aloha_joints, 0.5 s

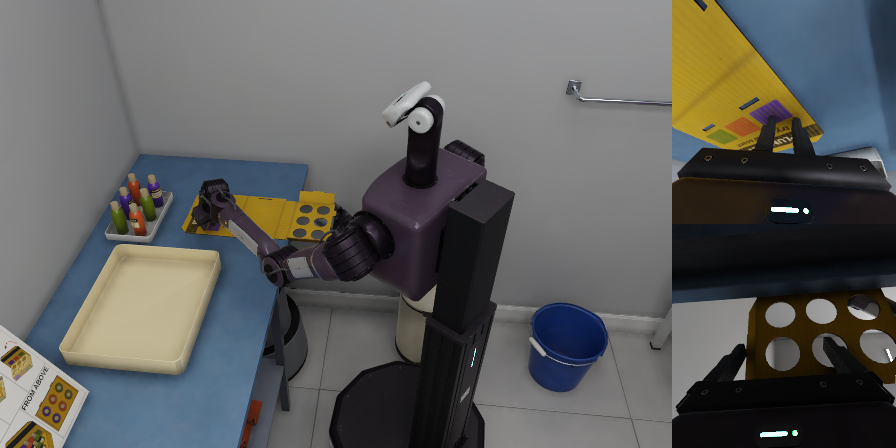R joints 8 10 -28 47 42 84 56, 519 -162 807, 59 39 71, -56 83 0, 110. L joints 46 -1 -8 53 -17 -72 19, 739 140 818, 42 -5 -91, 12 99 0, 22. Torso joints 672. Base. Camera -544 962 2109, 50 -56 -66, -75 -66 -1
[0.797, -0.017, -0.147, 0.928, -0.297, -1.265, 0.326, 0.20, 0.145, 0.168, -0.485, 0.815, 0.737, 1.475, 0.969, 1.00, 0.672, 0.000, 0.000, 0.000]

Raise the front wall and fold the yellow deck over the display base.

[0.798, -0.016, -0.149, 0.914, -0.296, -1.260, 0.324, 0.20, 0.147, 0.168, -0.484, 0.814, 0.736, 1.473, 0.969, 0.70, 0.672, 0.000, 0.000, 0.000]
